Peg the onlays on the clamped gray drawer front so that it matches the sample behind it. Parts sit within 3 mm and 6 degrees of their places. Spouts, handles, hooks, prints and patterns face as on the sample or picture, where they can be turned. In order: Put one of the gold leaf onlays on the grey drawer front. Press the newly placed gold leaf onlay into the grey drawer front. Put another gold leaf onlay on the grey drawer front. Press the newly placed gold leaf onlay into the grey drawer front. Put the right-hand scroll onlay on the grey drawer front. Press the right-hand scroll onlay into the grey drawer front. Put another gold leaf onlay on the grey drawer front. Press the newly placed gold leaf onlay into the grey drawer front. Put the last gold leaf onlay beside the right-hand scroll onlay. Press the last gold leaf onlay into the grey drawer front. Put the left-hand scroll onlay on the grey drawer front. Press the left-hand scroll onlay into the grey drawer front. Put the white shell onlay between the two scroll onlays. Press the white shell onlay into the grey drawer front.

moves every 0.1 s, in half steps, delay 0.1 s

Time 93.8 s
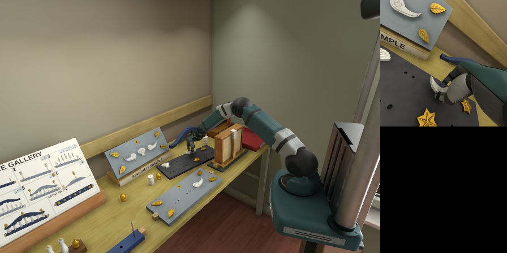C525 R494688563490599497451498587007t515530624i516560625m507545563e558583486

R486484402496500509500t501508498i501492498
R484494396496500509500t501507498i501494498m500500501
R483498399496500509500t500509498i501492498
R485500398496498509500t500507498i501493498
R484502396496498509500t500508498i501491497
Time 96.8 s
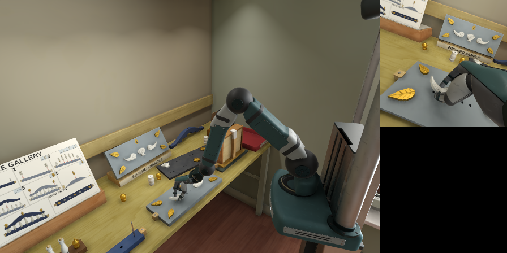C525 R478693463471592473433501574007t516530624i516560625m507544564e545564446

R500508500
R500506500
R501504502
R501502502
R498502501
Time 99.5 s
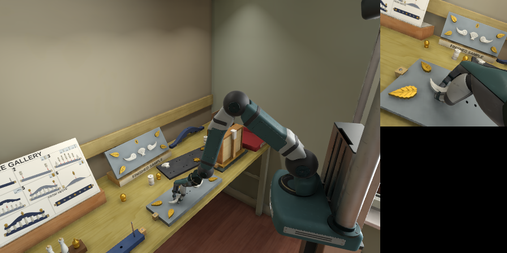C525 R477697462471592473433501574008t516529624i516560625m506545563e542567447

R502484499t500496500i499504500
R508482494t500490500i500512500m500500502
R518486487500498500500t500489500i500515500m500498506
R522492482501498502500t500493500i500511500m500499504
R526498480501498502500i500504500m500499508
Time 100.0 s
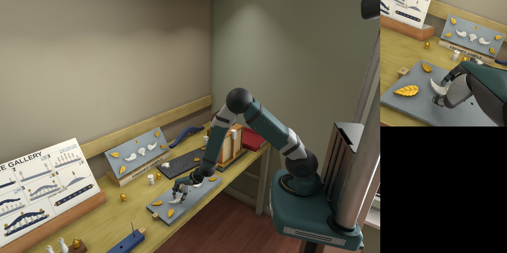C525 R480693460471592473432500574025t515519624i515575626m506544567e545563445

R517504485
R505508493m500500505
R501514497
R502518499m500500501
R501524497m500500501
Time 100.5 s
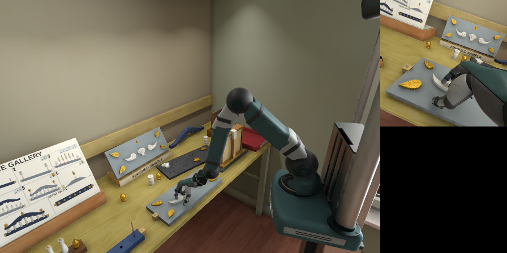C525 R482694458469591473432499573026t515518624i516575625m506544573e544564445

R501530497
R501534497
R502538495497500495500i498503500
R503538492i497505501
hold
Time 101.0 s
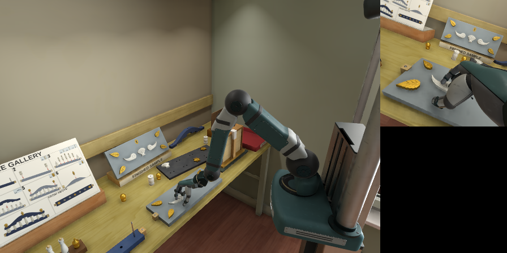C525 R482696459467591475432496573024t515518624i518571624m506544574e543566446

Ri496507502
Ri496508502
R503532492t500494500i494516502
R502514495497500495500t500487500i494525501
R499494503499500498500i493528500
R492480515499504498500t500493500i494527498
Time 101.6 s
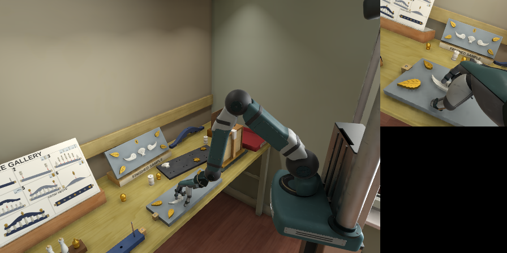C525 R482695459467591475432495573044t515508625i513591626m506544574e544565446

R487464527499506498500i501502499
R485460546499508498500i504491501
R480464566499512498500i504490501
R475478584499514498500i502494501
R473490594499516498500
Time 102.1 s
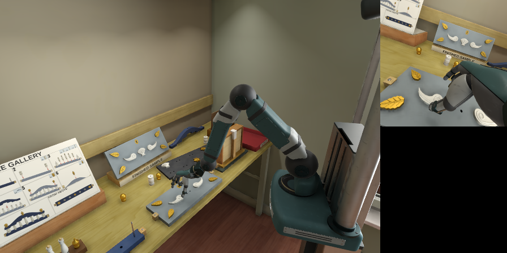C525 R477687473466591477438496579046t515505625i515589625m506544574e549561449

R473498597499514498500i500499500
R473500598501514497500
R473500601501514497500
R474500600500512500500
R473500598500512500500
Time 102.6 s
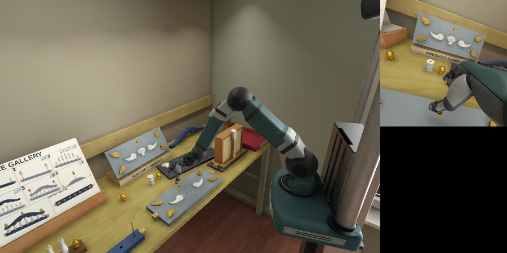C525 R469686499465592481449498586045t515505625i515588625m506544574e548568459

R473500598499512498500
R474500600501510497500
R474500600502510499500
R473500598500510500500
R473502597499510498500
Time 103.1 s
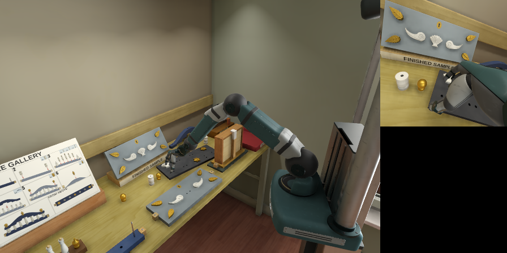C525 R461686524465592484457499590045t515505625i515588625m506544574e545578470

R476510590500508500500
R480520580502506499500
R485530559500504500500
R490534538500504500500
R496522520
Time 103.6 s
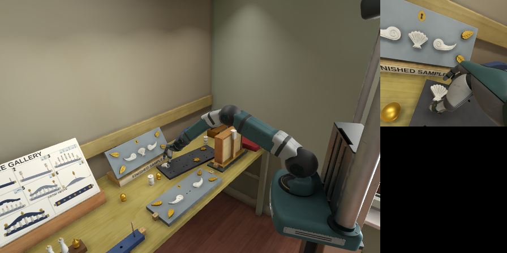C525 R456692542465593485462501593045t515505625i515588625m506544574e543594478

hold
hold
hold
R501512502499502503500t500504500i500495500
R501524502500504504500
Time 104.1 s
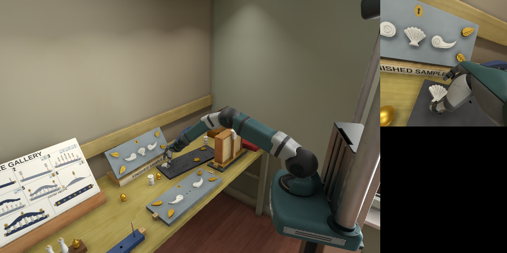C525 R456694544464592486463500593044t515506625i515587625m506544574e542595478

R503526501t500504500i500495500
R502522499t500503500i500495500
R500514500t500503500i500495500
R500510500t500503500i500495500
R500508500t500504500i500495500
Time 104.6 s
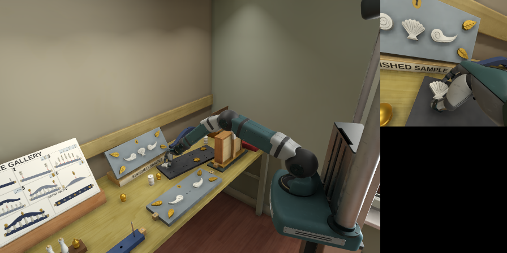C525 R456698544463592486464500593035t516510625i515579625m506544574e542598479

Ri500495500
Rt500504500i500499500
Rt500505500i500501500
Rt500503500i500497500
Rt500508499i501491499m500500498
Rt501514499i502485498m500500497
Rt501515498i502485497m500500497
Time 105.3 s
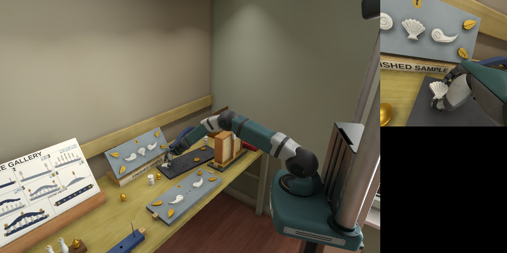C525 R456698544463592486464500593031t516513624i516575625m506544572e542598479

Rt500515498i501484497m500500497
Rt500515498m500500497
R502504499m500500497
R502494499m500500497
R502478499
R508462489m500500497
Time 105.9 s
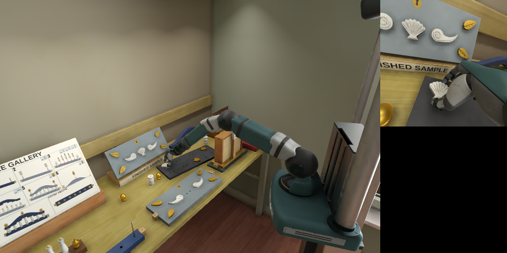C525 R456698544463592486464500593030t516514624i515575625m506544567e542597479

R518456473500498500500
R527458451m500500497
R537462432500496500500
R547478416500494500500
R551492405500494500500m500501499
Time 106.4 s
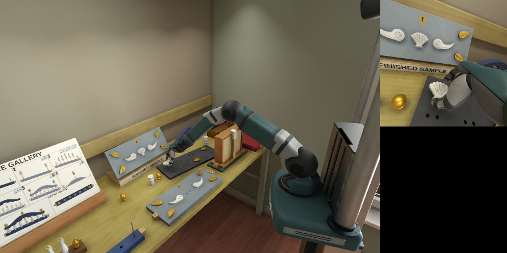C525 R463687532463592486462499592030t516514624i515575625m506544564e547579472

R552500402498494501500
R553500400497494499500
R554500399497492499500
R553502400500492500500
R553502400500490500500
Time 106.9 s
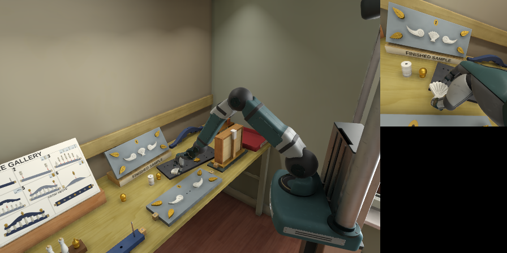C525 R478687506463591483457499590030t516514624i515575625m506545563e552565462

R551502401497490499500
R547502407497490499500
R540504419498490501500
R528516441
R520530459499496498500
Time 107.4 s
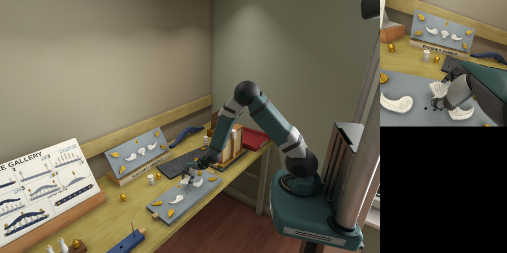C525 R491688483464591480449499586030t516514624i515575625m506545563e554560454

R509534478499496498500
R503528492
R497514499
hold
hold
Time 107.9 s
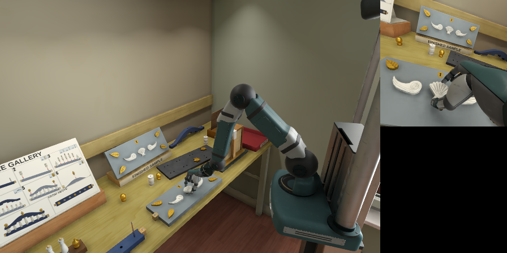C525 R492694479465591479448500585030t516514624i515575625m506545563e550563455

hold
R500500500
R498502501504496498500
R498504501504494496500
R498506501
R498504501501498497500
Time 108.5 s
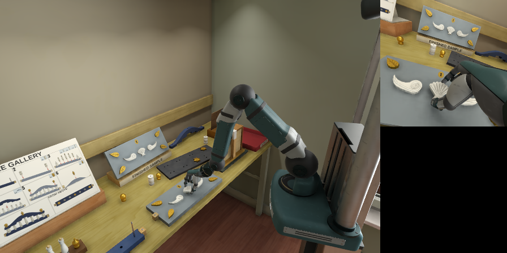C525 R492695479467592479445499584030t516514624i515575625m506545563e550563456

R497502499503494496500t499514498
R497502499
R498502501499502503500
R504502503496508506500
R505502502495510507500
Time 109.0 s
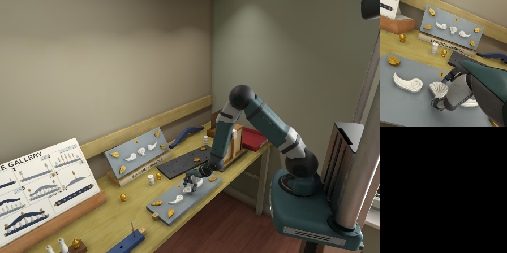C525 R492695480467592480445499583030t514514624i515574625m506545563e549564456

R504502500
R504502498501498497500
R501502497505490493500
R497504499508486489500
hold
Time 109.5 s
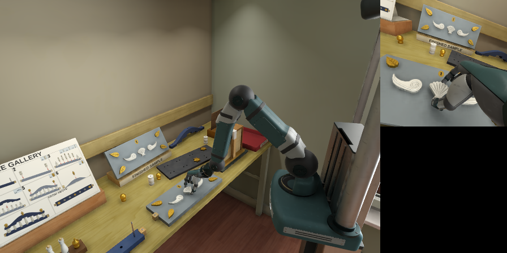C525 R492695480468593480444499583030t515514624i515574625m506545563e549564456

R500504500496504502500
R502506499492512511500
R504506498491516513500
R502508499495508507500
R500508500503496496500
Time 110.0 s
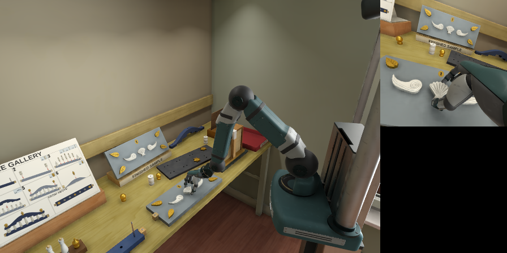C525 R492696480462590479449499586030t514514624i515574625m506545563e549565456

R500508500504490491500t502515498
hold
hold
R500504500500500500500t499511499i501489498
R500498500t500504500i501496500
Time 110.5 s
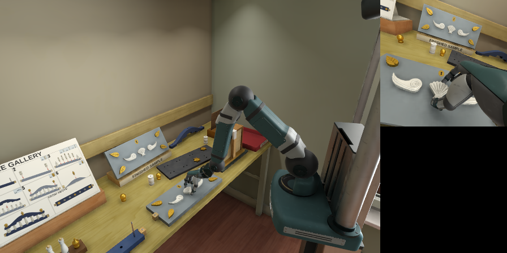C525 R492696480466592480446499584030t516514624i515574625m506545563e549565456

R500490500t500499500i500501500
R501484497t500497500i500503500
R507480487t500496500i500504500
R517484476500498500500t500497500i500505500m500500501
R521492467499496498500t500499500i500504500m500499505
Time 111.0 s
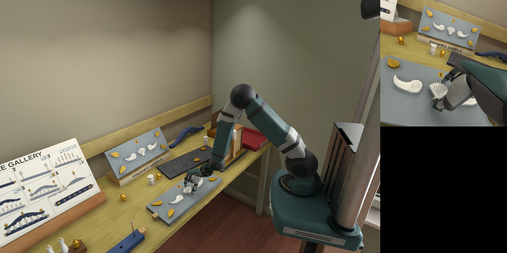C525 R493693478466592479445499584036t516511624i515578625m506545563e551561454

R522500464499494498500t500501500m500500506
R514504475m500500506
R505508488m500500506
R503514496m500499505
R501518497
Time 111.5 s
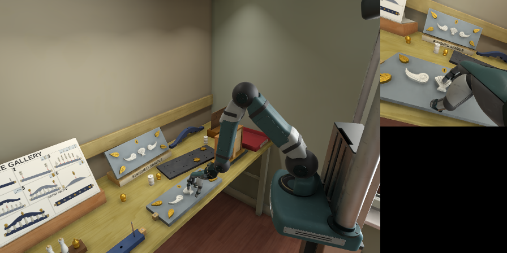C525 R497693472468592478443499582036t516511624i515581625m506544572e551561453

R501524497
R499532498
R498536496
R499540494i498501501
hold
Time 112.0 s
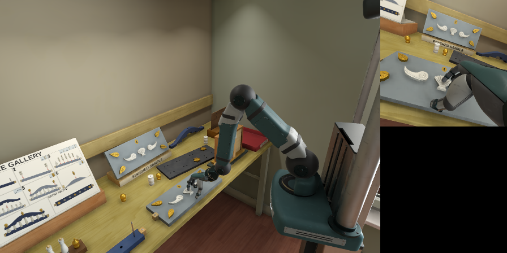C525 R497696473465592480443496582035t516511624i517579625m506543574e549564454

Ri497504501
R497534490
Ri496505501
R497530490t499505500i496499501m500500501
R499512494496500496500i497498501
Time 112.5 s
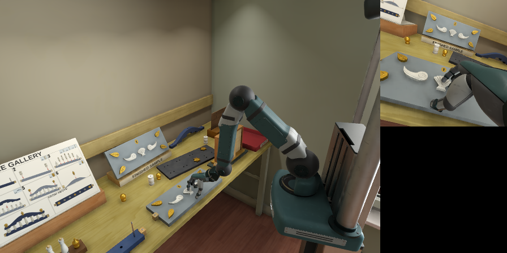C525 R497696473464591481443494582034t516512624i518579625m506543574e548564455

R500488500499500498500t499501500i497500500
R494452505499500498500t500504500i498495500m500500499
R488416511497502499500t501510499i500489499m500500497
R486398512t501515498i501485498
R486400512t500499500i500503500m500500501
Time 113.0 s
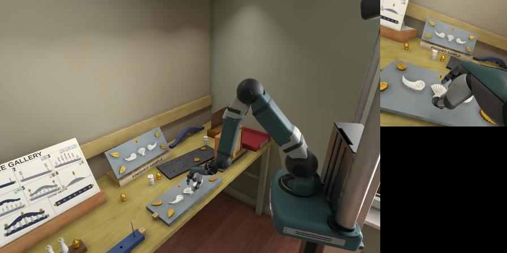C525 R495681475463591482444494582017t516523623i516568625m506543572e560553449

R491436509500500500500
R497476504
hold
hold
hold
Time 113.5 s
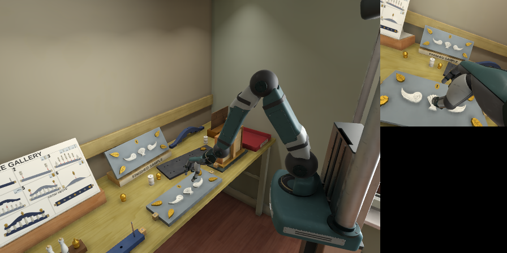C525 R494672476464591482444494582027t515518624i515576625m506543574e566548445

hold
hold
hold
hold
hold
